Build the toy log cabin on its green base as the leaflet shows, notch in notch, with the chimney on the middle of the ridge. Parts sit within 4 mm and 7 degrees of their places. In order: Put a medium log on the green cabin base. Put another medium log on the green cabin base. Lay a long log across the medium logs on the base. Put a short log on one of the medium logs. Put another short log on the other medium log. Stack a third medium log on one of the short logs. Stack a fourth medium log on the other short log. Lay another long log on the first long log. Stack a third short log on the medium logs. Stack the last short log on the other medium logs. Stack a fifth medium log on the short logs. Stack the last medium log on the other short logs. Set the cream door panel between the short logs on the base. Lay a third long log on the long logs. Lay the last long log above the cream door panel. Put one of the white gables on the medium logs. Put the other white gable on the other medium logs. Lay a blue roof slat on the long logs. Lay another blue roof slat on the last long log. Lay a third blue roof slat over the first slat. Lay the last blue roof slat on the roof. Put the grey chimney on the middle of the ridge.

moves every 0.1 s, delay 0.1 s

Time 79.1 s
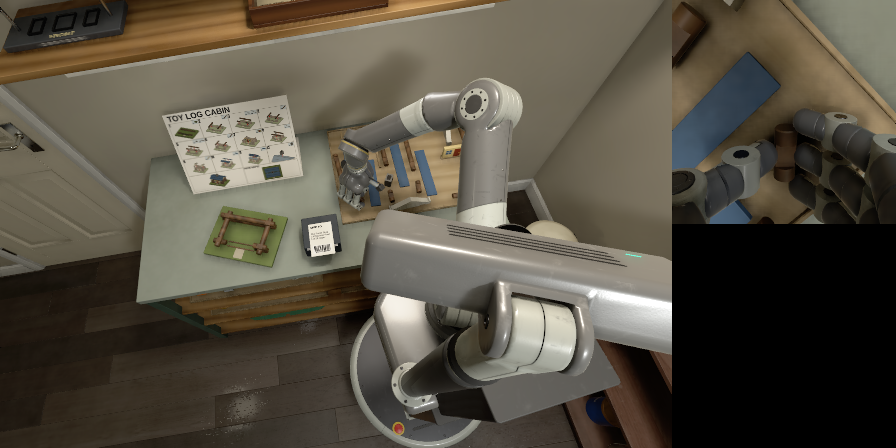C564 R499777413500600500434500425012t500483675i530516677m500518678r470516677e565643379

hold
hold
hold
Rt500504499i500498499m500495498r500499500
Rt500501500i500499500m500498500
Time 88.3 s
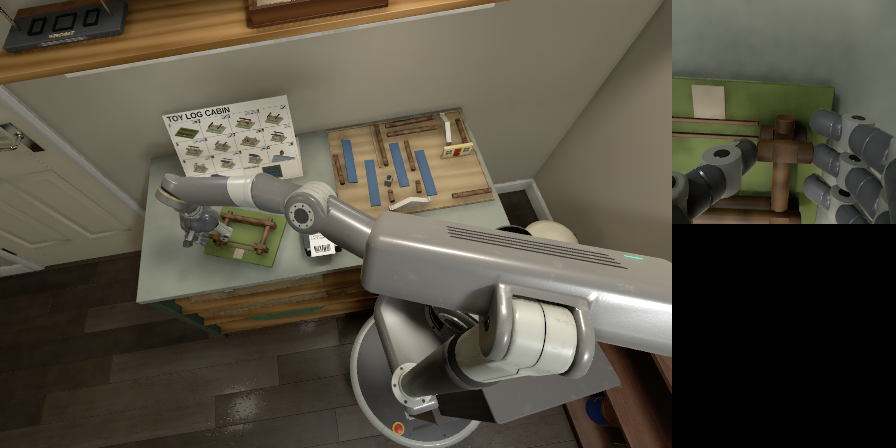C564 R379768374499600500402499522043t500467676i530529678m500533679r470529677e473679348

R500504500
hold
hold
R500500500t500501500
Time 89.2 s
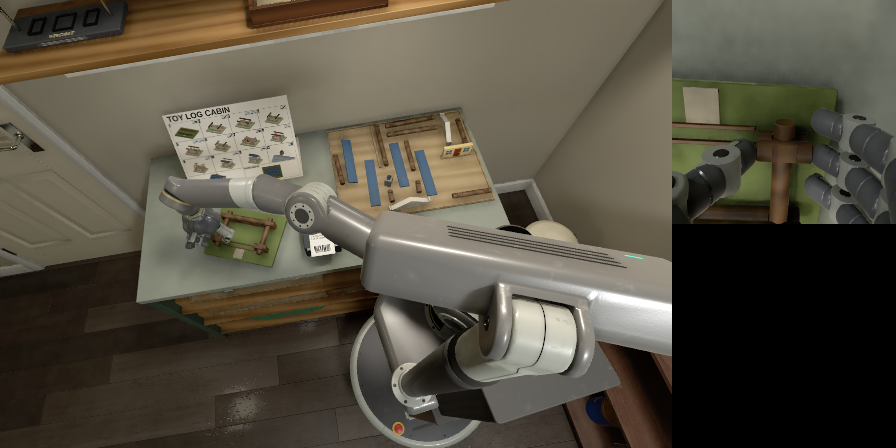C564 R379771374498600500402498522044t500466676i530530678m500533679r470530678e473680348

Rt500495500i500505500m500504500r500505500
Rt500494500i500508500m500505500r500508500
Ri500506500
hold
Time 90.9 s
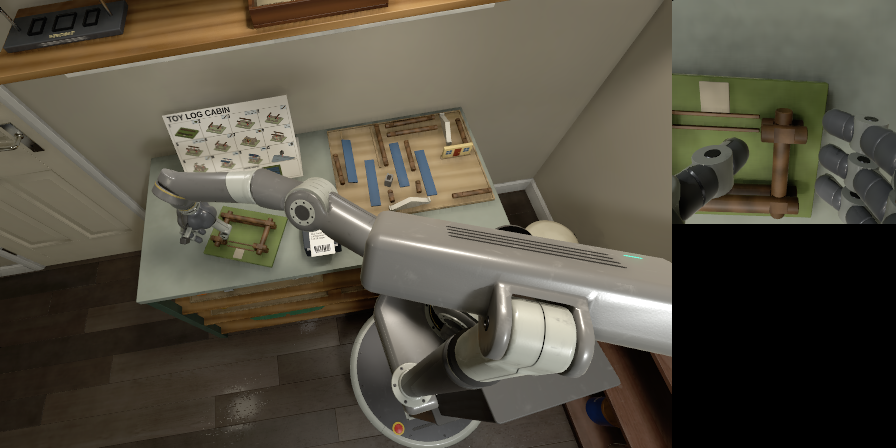C564 R379762374498600500402498522055t500460676i530538678m500538678r470538678e474675347

R529478506500504500500t500512500i500487500m500488500r500487500e530462522
R539486507500505500500t500502499i500498499m500499500r500498499e536460524
R544492507500505500500t500502500i500498500m500499500r500498500e539463523
R551494509499506500500t500502500i500499500r500499500
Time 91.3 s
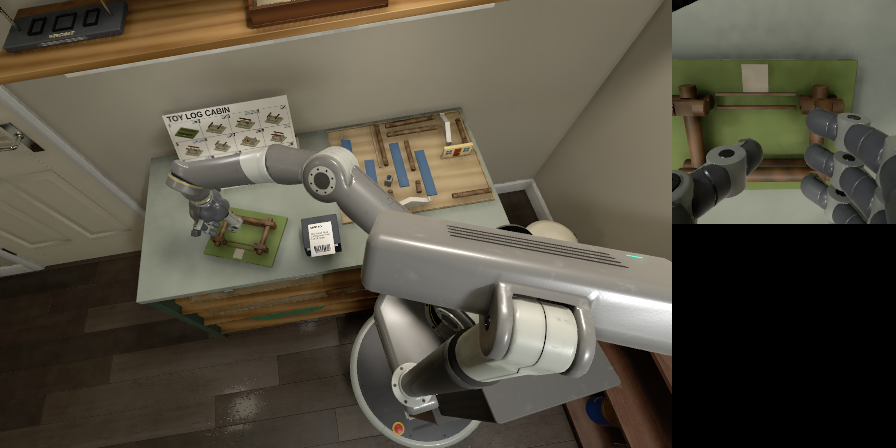C564 R393754377498600501404498528035t500470676i530526678m500528678r470527678e486660356

R559497510499507499500t500506499i500496500m500496500r500496500
R564498511499508499500t500501500i500499500m500499500r500499500
R566499511499509499500t500501500i500499500r500499500
R567500511499510499500t500504499i500497499m500498499r500497499e548472507
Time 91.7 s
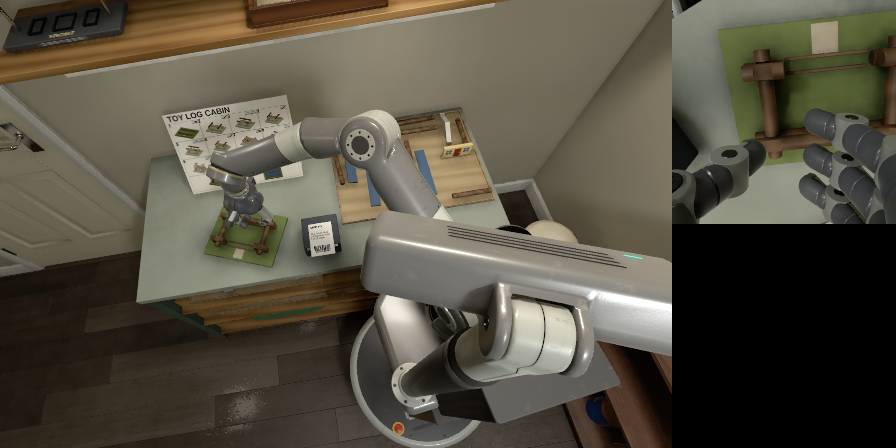C564 R420753382498600501408497539030t500473675i530524678m500526678r470525678e506643364

R566500512499511499500t500499500i500499500m500501500r500499500e547475504
R565500512499511499500t500503500i500498500m500498500r500498500e545476499
R566500511499511499500t500506498i500497499m500497499r500497499e543477496
R566500511499511499500t500499500i500501500m500500501r500500501e542479493
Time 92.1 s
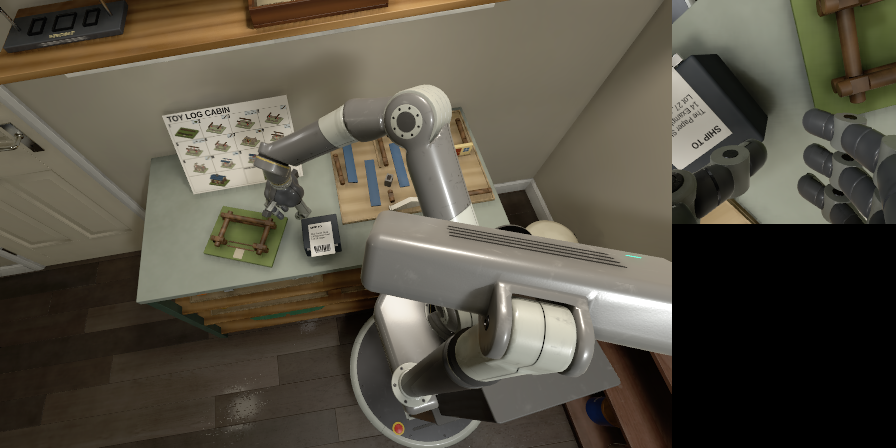C564 R449753387498600501416498554028t500475675i530523678m500526678r470523678e528631366

R566500512499512499500t500499501m500499501r500501501e540481490
R566500511499512499500i500502501m500499501e538483487
R566499511500512499500e536484486
R566500512500512499500
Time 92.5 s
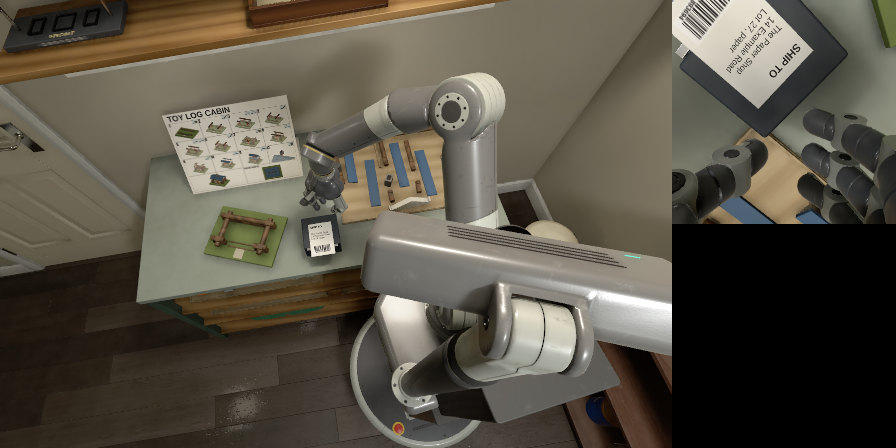C564 R479753393498600501427498568026t500475676i530523678m500524678r470524679e547621361

R566500512499512499500
R565500512499512499500
R565500511499512499500
R566500511499511499500e529494485
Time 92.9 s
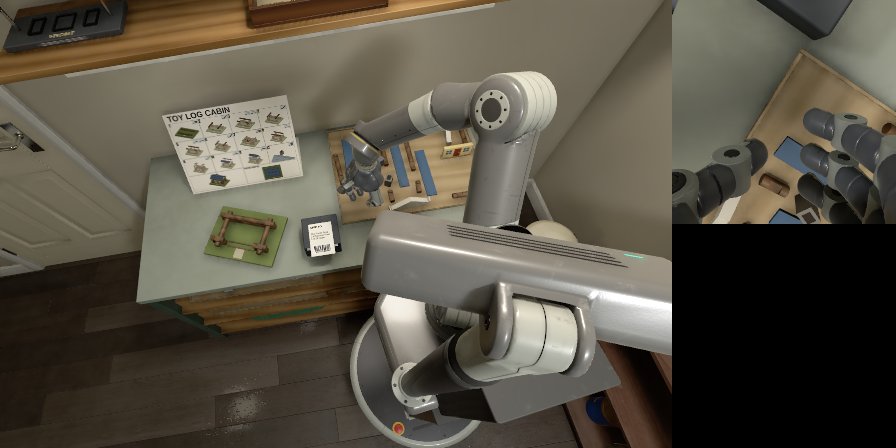C564 R508753399499600501441499581026t500475676i530524678m500523678r470524679e562615354

R566500511500511499500e529496486
R566500512500511499500
R565500511500511499500
R565500512500511500500
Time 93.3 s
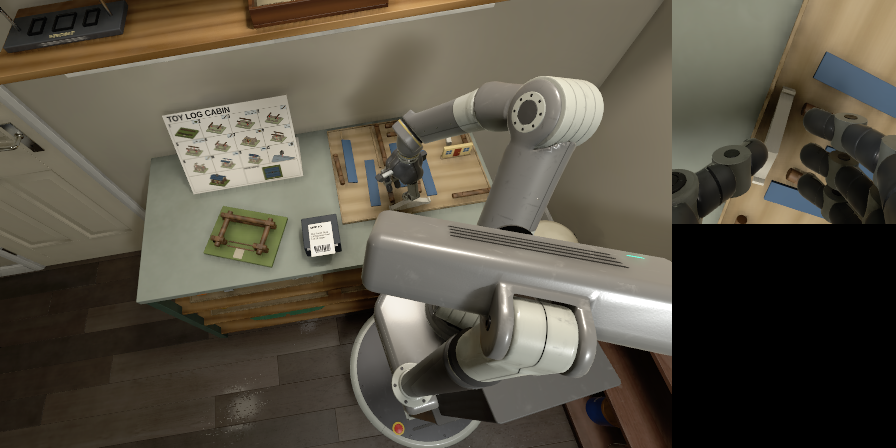C564 R538753404499600501456499590026t500475676i530524678m500523678r470524679e575613348

R566500512500511500500
R566500511499510499500
R565501511499509499500e526507494
R565504512500509499500e528511497
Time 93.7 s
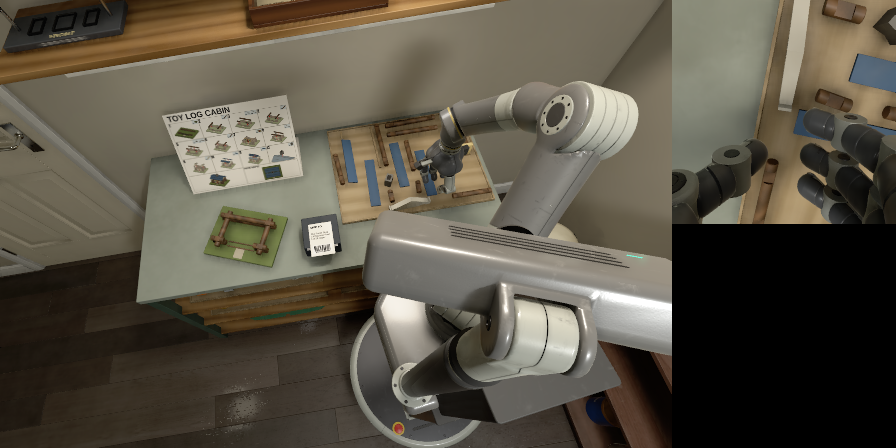C564 R567753410499600500471500596026t500475676i530524678m500523678r470524679e585613343

R565508511500508499500
R555516510500507499500
R542524507500506499500
R526527505
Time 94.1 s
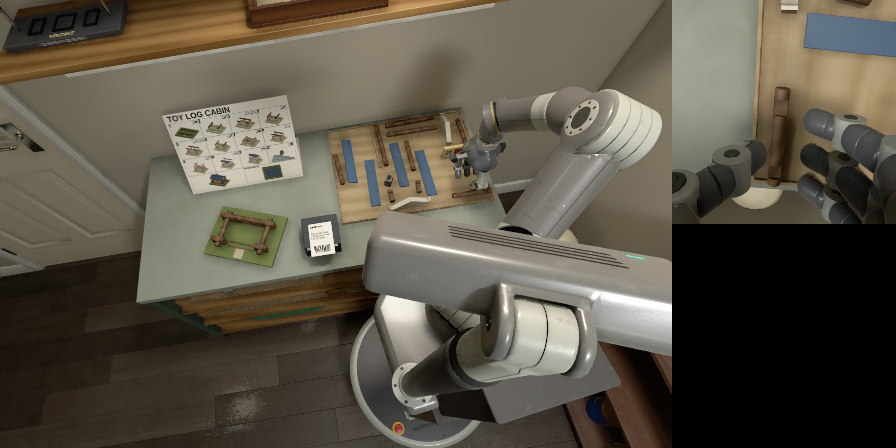C564 R594759415499600499482500598026t500475676i530524678m500523678r470524679e598620344

R511525502501501499500
R501516501
R498506500
hold
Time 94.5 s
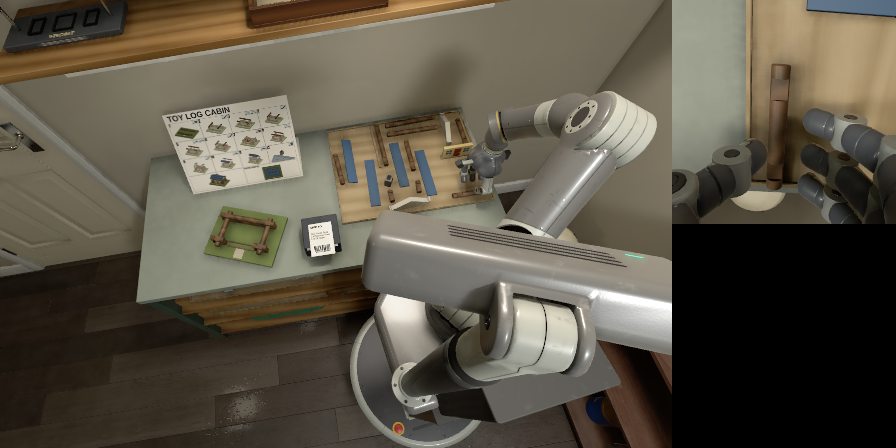C564 R598768416500600500484500599025t500475676i530524678m500523678r470524679e602626349

hold
R500509498500501500500
R500520497
R500523498
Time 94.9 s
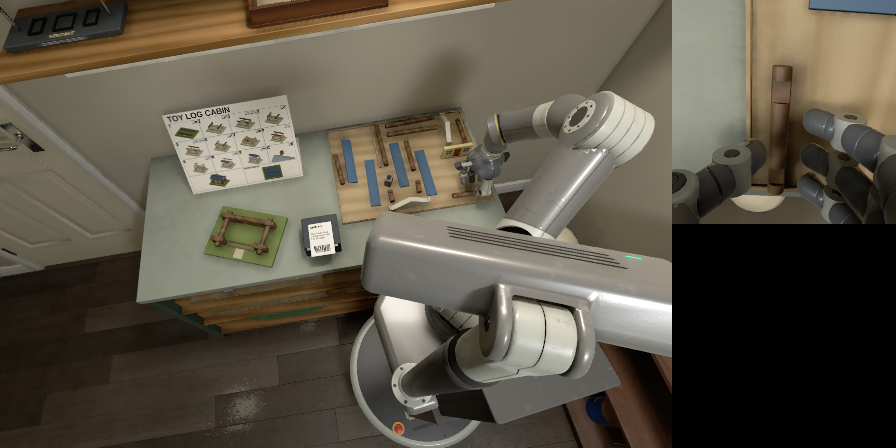C564 R599771415500600500485500599025t500475676i530524678m500523678r470524679e602627350

R499520499t500504500i500495500m500495500r500494500
R500511498t500505500e505507503
R500503497t500505500i500494500m500494500r500494500e504502498
Rt500502499i500499499m500499499r500498499e501499498
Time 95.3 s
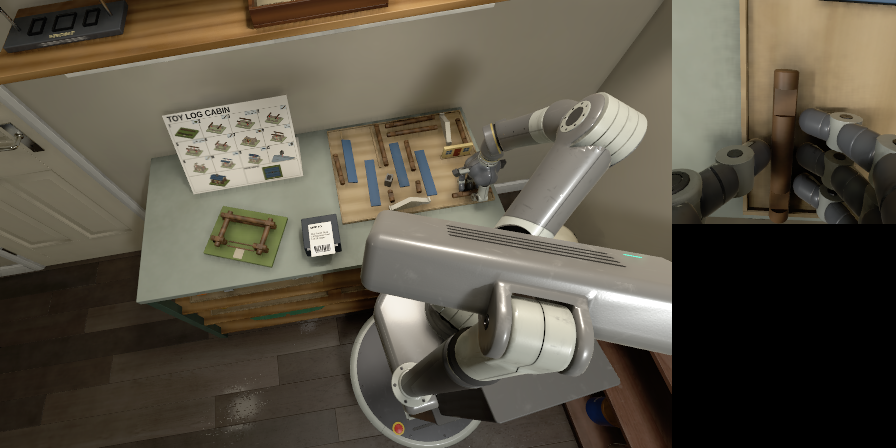C564 R599778415500600500485500599018t500478676i530520678m500520678r470519679e604631354

R500500499t500505498i500497499m500497499r500496498
Rt500508497i500496498m500496498r500495498
Rt500509497i500495499m500495499
hold
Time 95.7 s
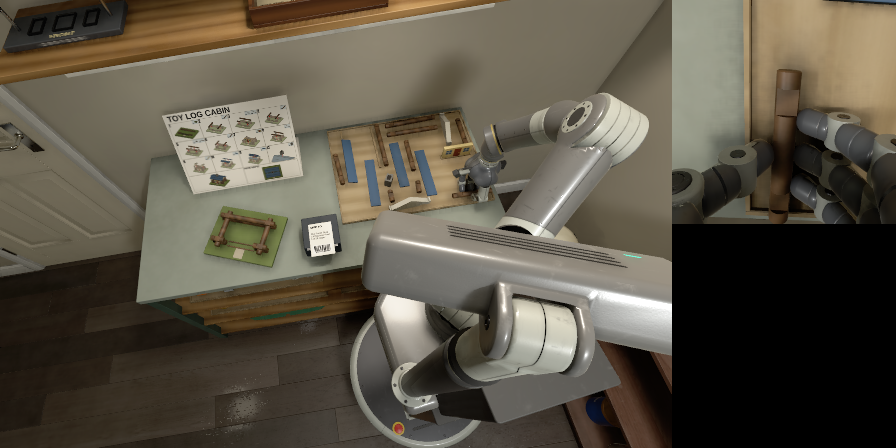C564 R599778414500600500485500599014t500480675i530518678m500518678r470517678e604631353

hold
R500484500t500508497
R498467499500499500500
R489454497501496500500
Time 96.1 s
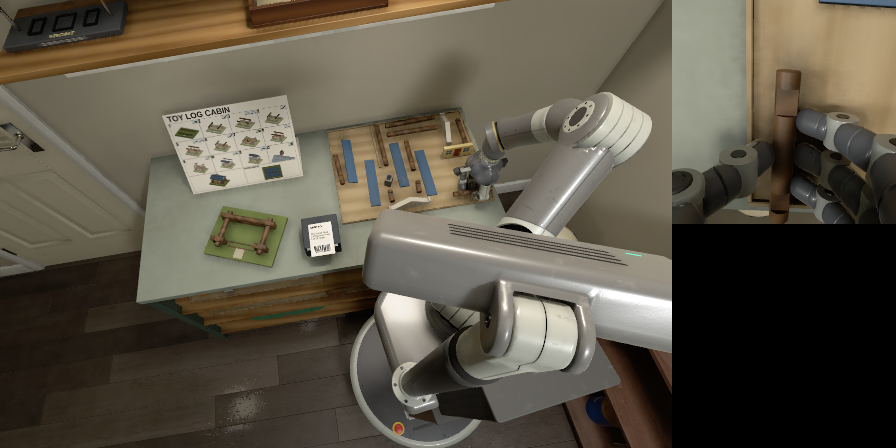C564 R599773414500600500485500599014t500480675i530518678m500517678r470517678e604629352

R477449496501493501500
R462456493501492501500
R449468490501491501500
R441481489502490501500e476483489
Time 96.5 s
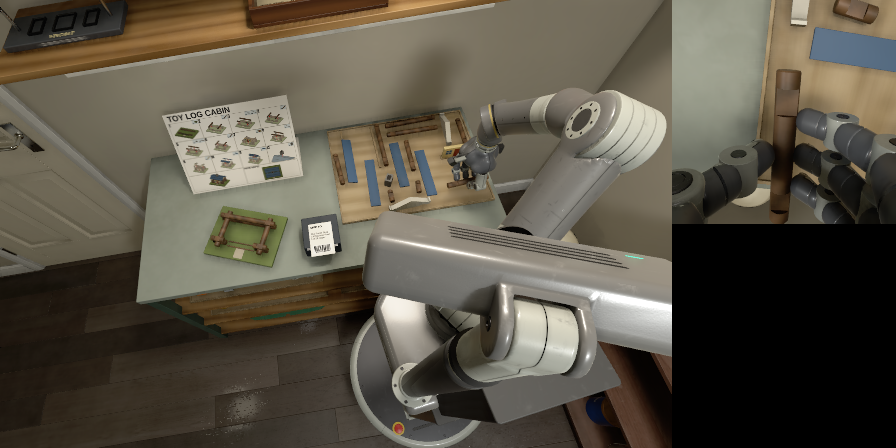C564 R586753411500600503475497597014t500480675i530518678m500517678r470517678e595616340

R438491488502489501500e479488495
R437497487501489501500e479492500
R437500488502489501500e479494503
R437500488502488502500
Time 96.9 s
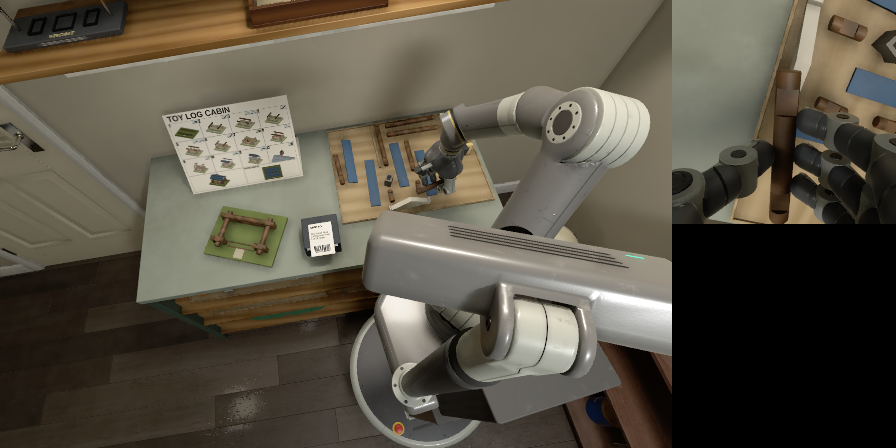C564 R562749406499600505461495592014t500480675i530518678m500517678r470517678e584610337

R437500488502487502500
R437500488502487502500
R437500488502487502500i500495498m500495498
R438500487502487503500
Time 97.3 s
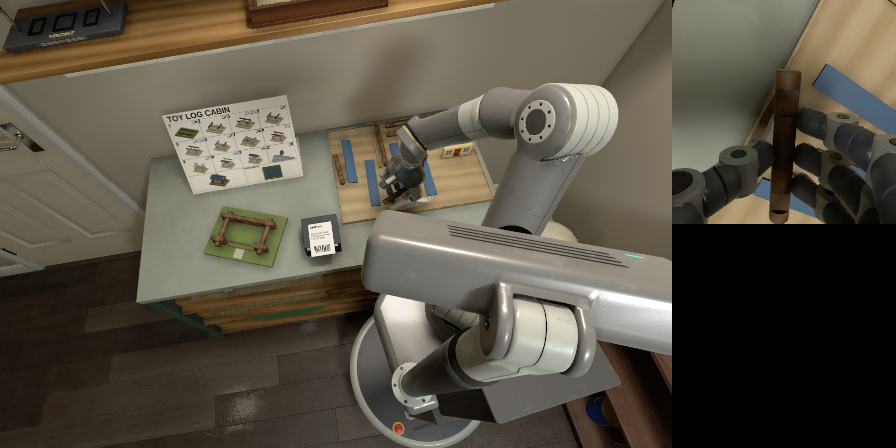C564 R530749400495600508442490581014t500480675i530518678m500517678r470517678e574608339

R439500487502487503500e484505513
R438500488502486503500
R437500489502486503500
R437500488502487502500
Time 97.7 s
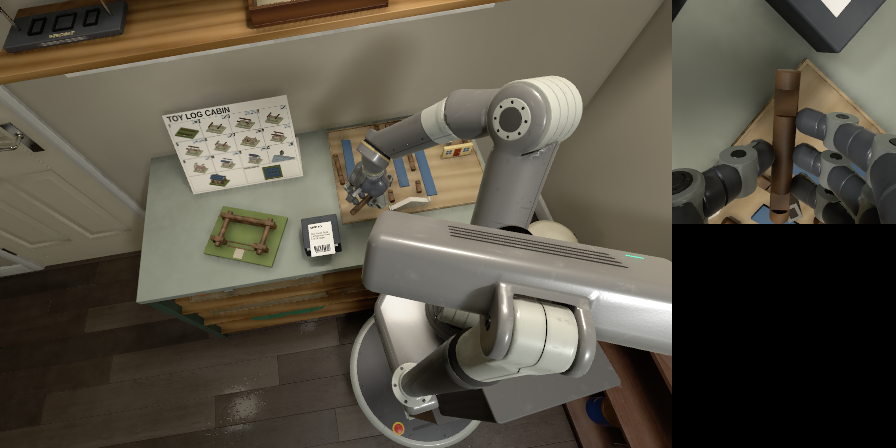C564 R506749394491599510429487569013t500480675i530517678m500517678r470517678e565609345

R438500488502488502500
R438500488501488503500
R438499488501487503500e476514519
R438499488501488503500e474515519
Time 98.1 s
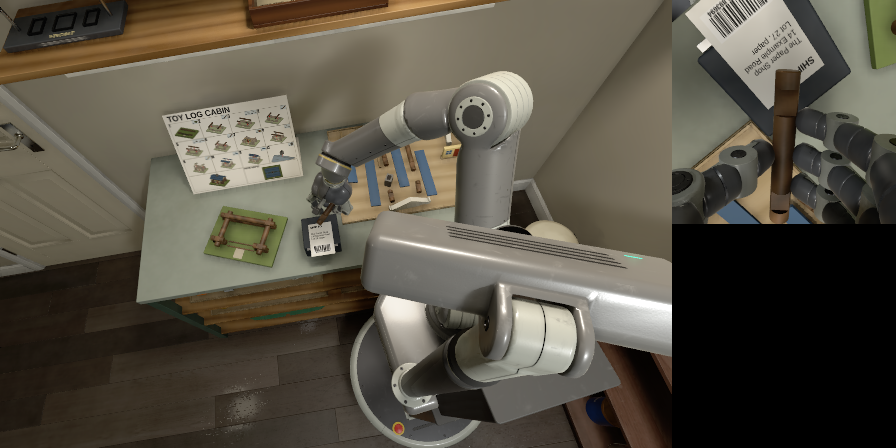C564 R474749388486599509416483551013t500480675i530517678m500517678r470517678e552613352

R438500488501489503500e470516517
R438501488502489503500e467517515
R438502488501489503500
R439504489501490503500
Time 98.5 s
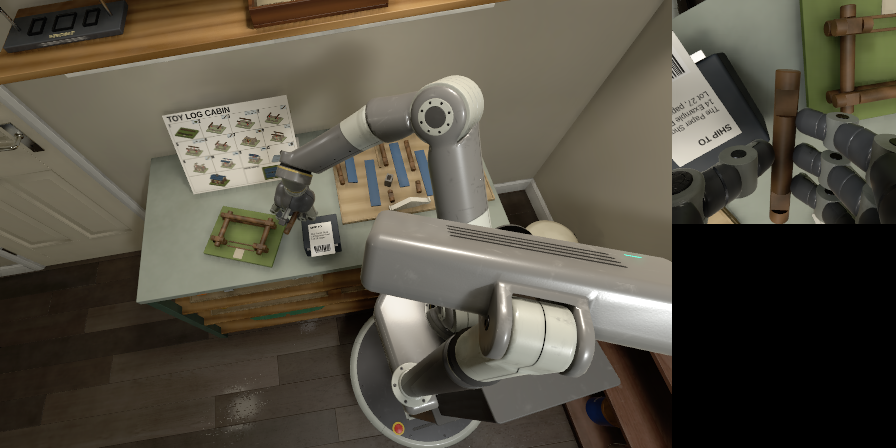C564 R446750382481598508409479535013t500480675i530517678m500517678r470517678e538621360

R442509489501492503500
R453517491501494502500
R466524494501495502500
R483525497501497502500
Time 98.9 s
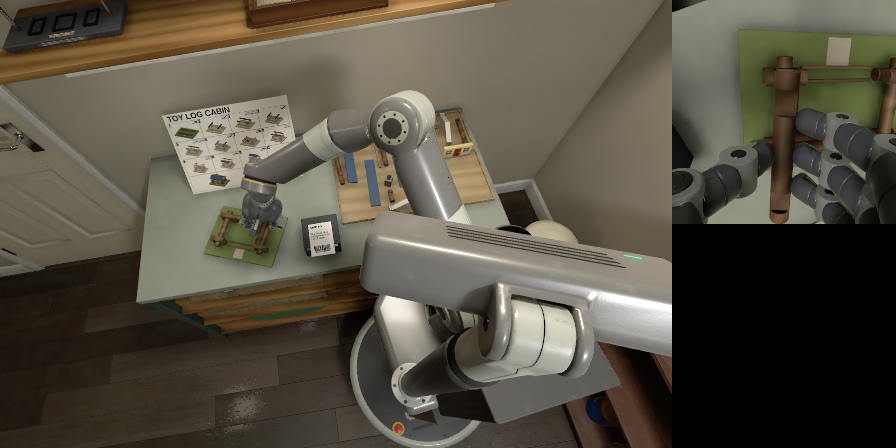C564 R422756377478597506406477524013t500480675i530517678m500517678r470517678e521632364

R495521500
R501512500
hold
hold
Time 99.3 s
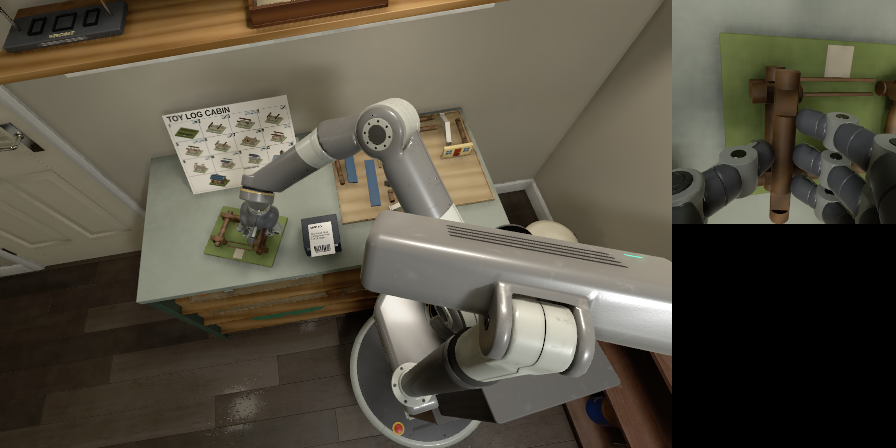C564 R419763376477597506405476522013t500480675i530517678m500517678r470517678e515638366

hold
hold
hold
R500507500499500500500
R500514500
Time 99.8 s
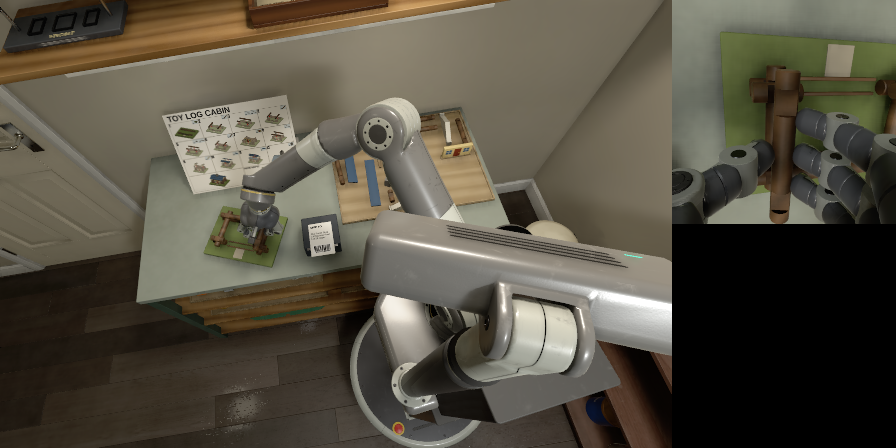C564 R419763376476597506406476522013t500480675i530517678m500517678r470517678e515637366

R500514500e498510506
R500508500e500506504
R501503500
hold
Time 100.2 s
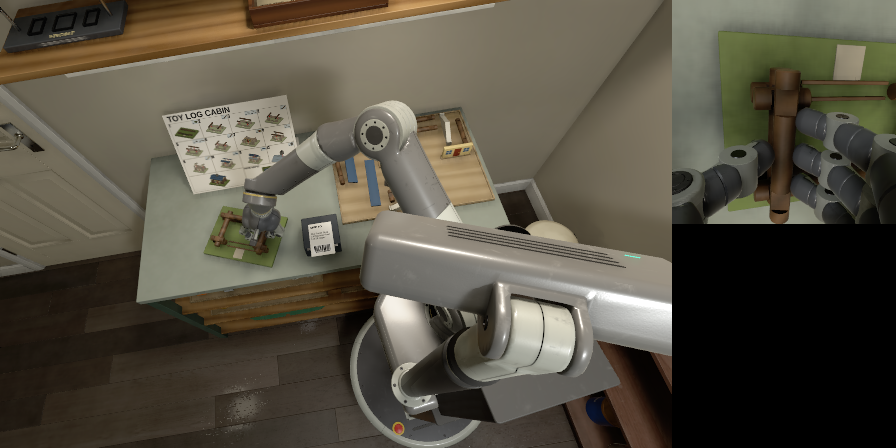C564 R419768376476597505406476522013t500480675i530517678m500517678r470517678e514641368

hold
hold
Rt500504499i500498500m500497499r500498500
Rt500501500i500499500m500499500r500499500
Rt500498500i500501500m500502500r500501500
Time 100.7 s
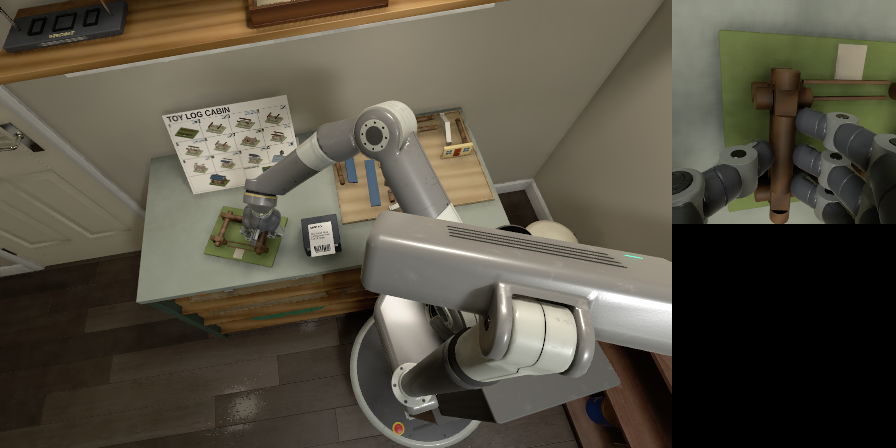C564 R419768376476597505406476522014t500480675i530517678m500517678r470517678e514641368

Rt500497500i500503500m500503500r500503500
Rt500496500i500504500m500504500r500504500
Rt500495500i500505500m500505500r500506500
Ri500504500
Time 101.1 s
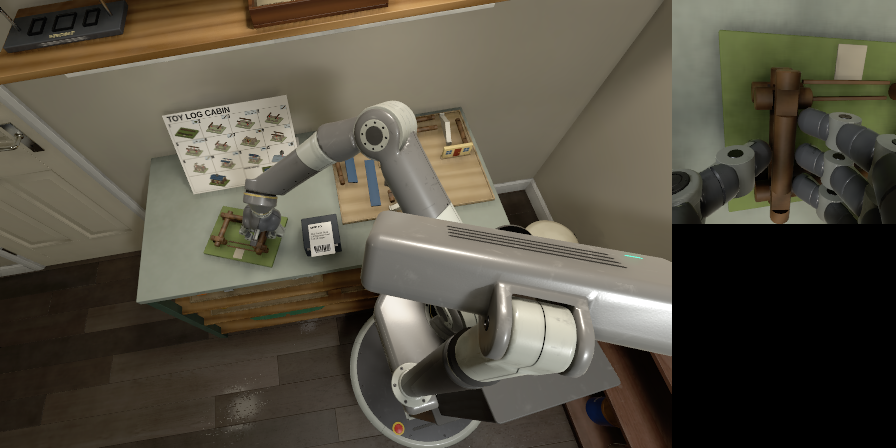C564 R419768376476597505406476522019t500477676i530520678m500520678r470520678e514641368

Ri500503500m500503500
hold
hold
R500495500
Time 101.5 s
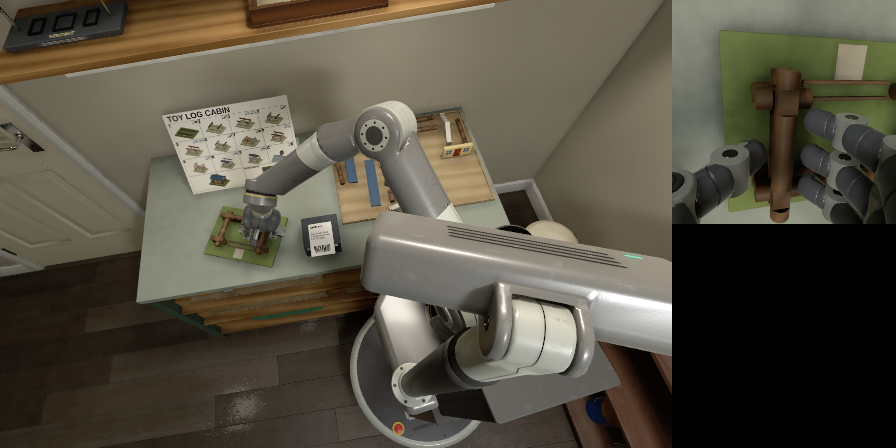C564 R419768376476597505406476522027t500474676i530524678m500524678r470524678e514641368

R500487500
R500481500
R500480500
R500485500
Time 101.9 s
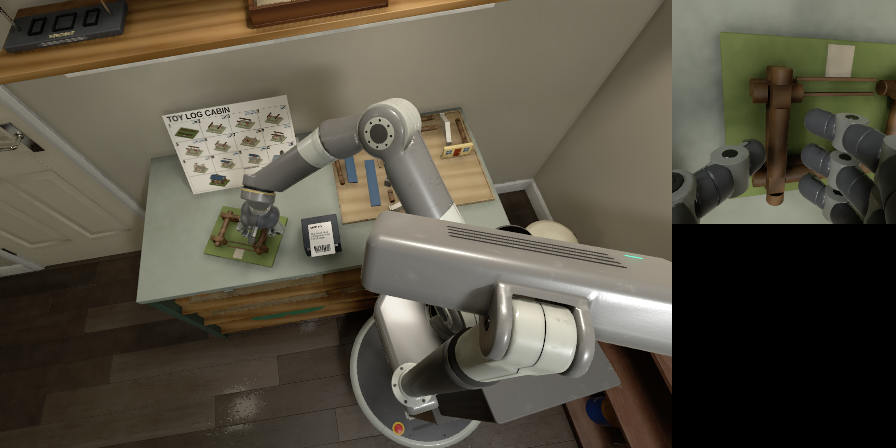C564 R419762376476597505406476522028t500473676i530524678m500524678r470524678e515638367

hold
hold
hold
R505485503500501500500t500491500i500509500m500509500r500509500
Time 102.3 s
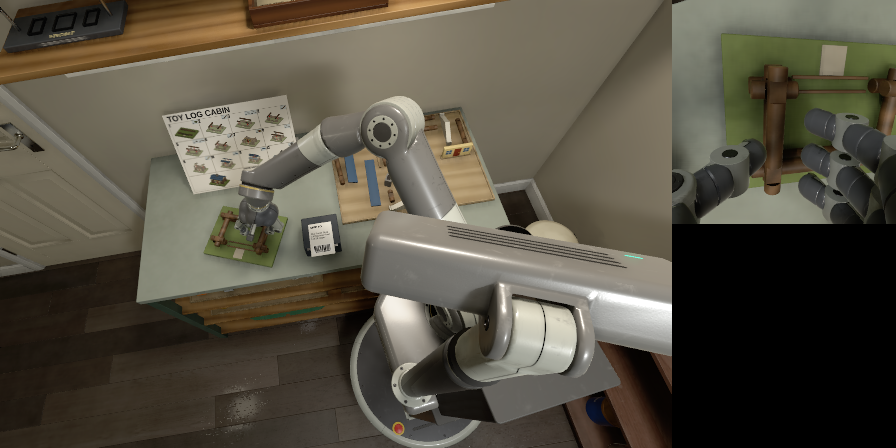C564 R419760376476597505406476522028t500473676i530524678m500524678r470524678e517636366

R512471507499504499500t500483500i500517500m500517500r500517500
R529469517499507499500t500476500i500522500m500522500r500522500
R544476527498509499500t500473500i500525500m500526500r500525500
R553485532498511498500t500471500i500528500m500528500r500528500e540485500
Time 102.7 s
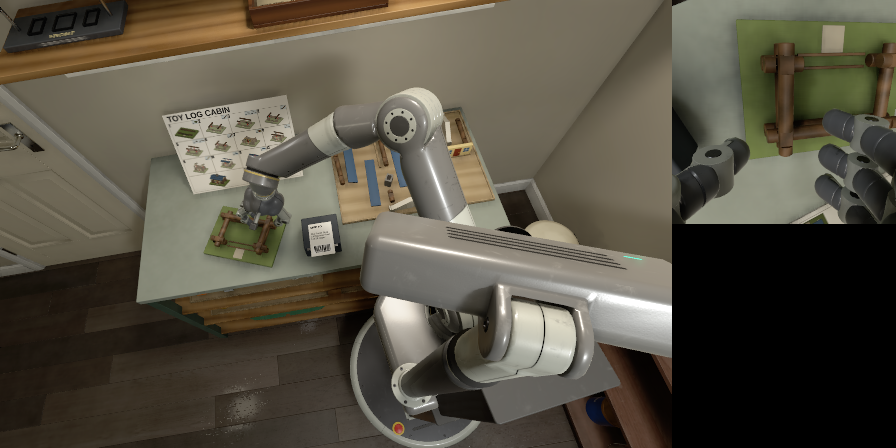C564 R428749382478597506407477530063t500456676i530542678m500542678r470542679e524630364

R556493534498513497500t500471500i500527500m500526500r500529500
R556498534497514497500t500473500i500523500m500523500r500528499
R556499534497514498500t500480500i500516500m500515500
R557500534497515498500t500488499i500512499m500512499
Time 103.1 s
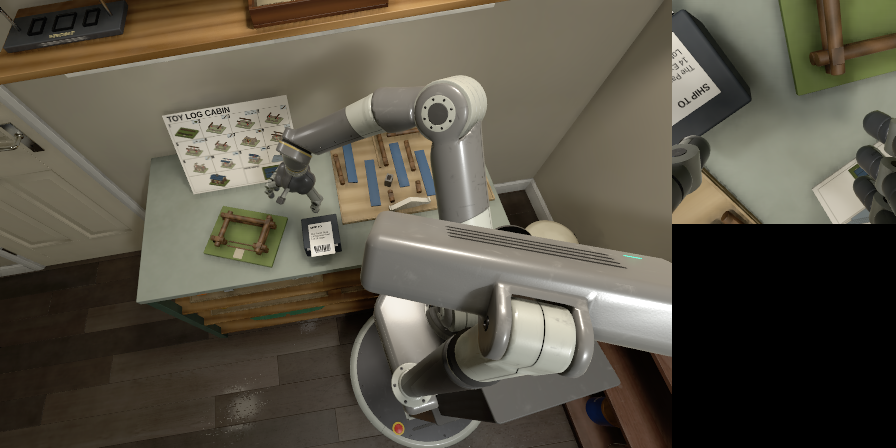C564 R453746397482598507415481548127t500423677i530574679m500574679r470577679e541624363

R557500535497516497500t500494499e529498501
R556501534496516497500e528500502
R556501534496516498500e525501500
R556500534497516498500e524502500
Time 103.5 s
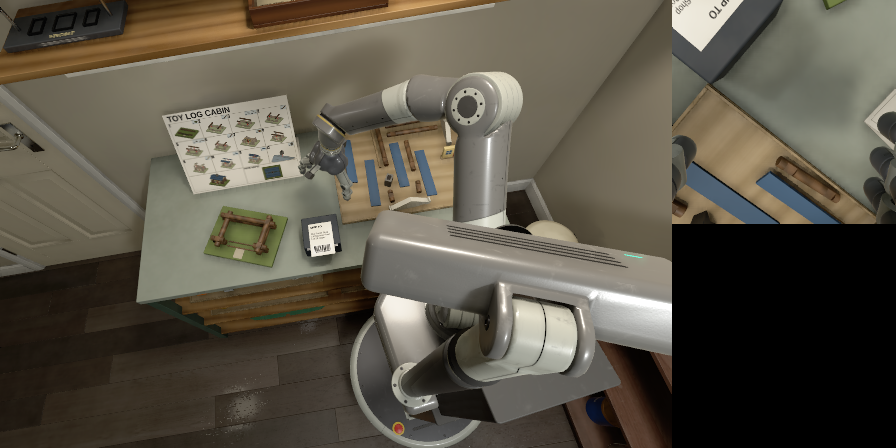C564 R478746413486599506429486569143t500416676i530583678m500582678r470582678e554622363

R556500534497516498500
R556500534496516499500
R556500535496516499500
R557500535497516499500
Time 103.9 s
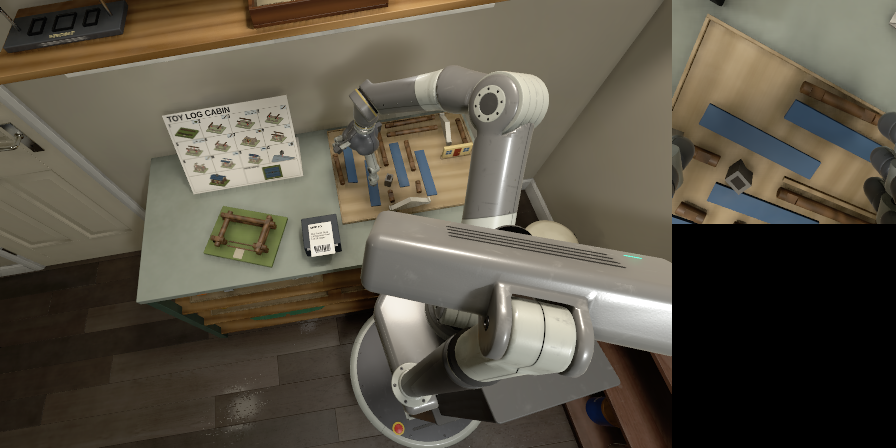C564 R503746429489599503448492585145t500414676i530583678m500583678r470582678e565624364

R556500534497515499500
R556502534497514500500e522514509
R556505534497513500500e522518511
R554514532498512500500e518522513
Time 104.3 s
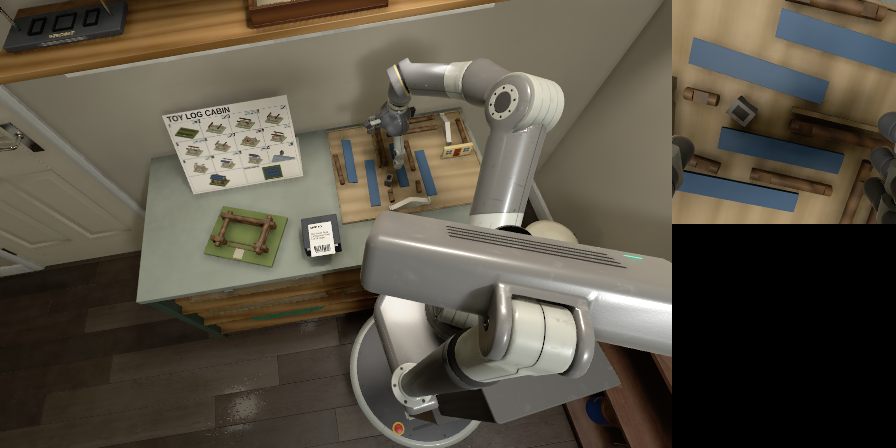C564 R525746443490599501466496594145t500414676i530583678m500583678r470582678e574629367

R548523529498512500500e516526515
R536532522498510500500
R522537514499507500500
R510533506500504499500
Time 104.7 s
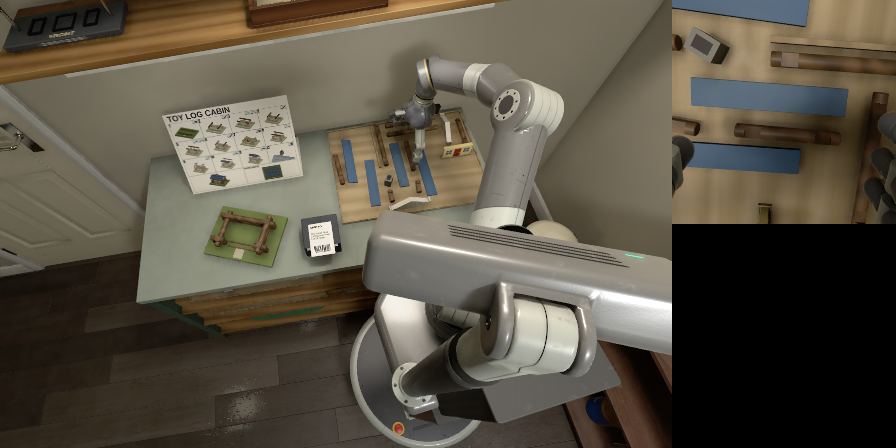C564 R547758456489599498485501599145t500414676i530583678m500583678r470583678e581640374

R502524501
R499513500
hold
R499500499501500500500
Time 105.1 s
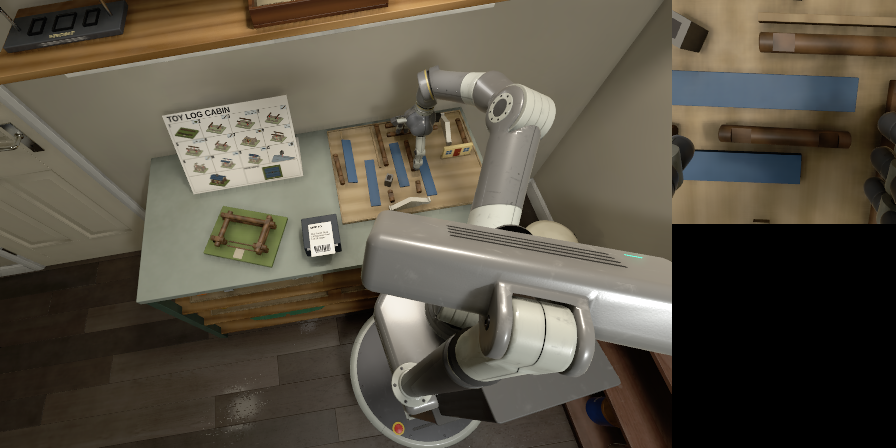C564 R549767458490599498487501599145t500414676i530583678m500583678r470583678e582647378

hold
hold
R500510501
R500520501
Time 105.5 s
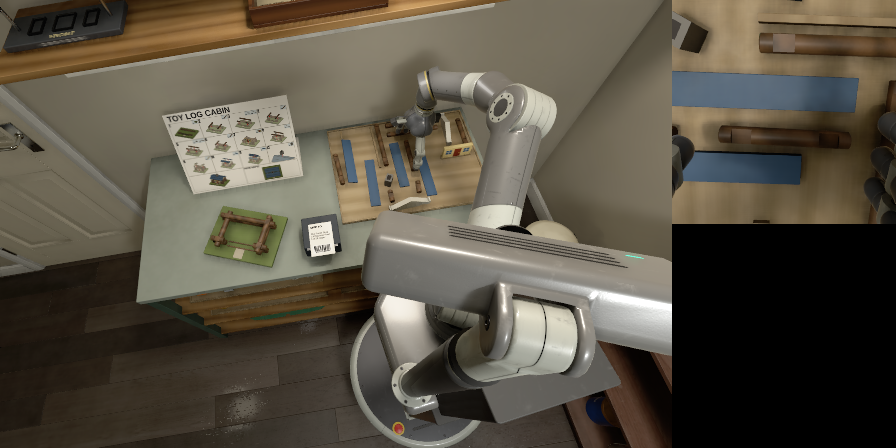C564 R549767457490599499487500599145t500414676i530583678m500583678r470583678e582646378

R500523501
R500519501
R500511499
hold
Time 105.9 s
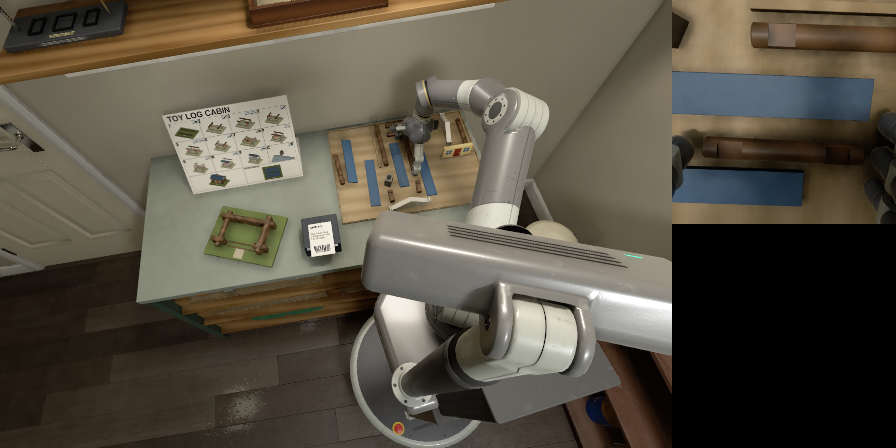C564 R549776458490599498487500599145t500414676i530583678m500583678r470583678e581652381

R500500500
Rt500506500i500496500m500495500r500496500
Rt500507500i500495500r500495500
Ri500495500m500495500r500495500
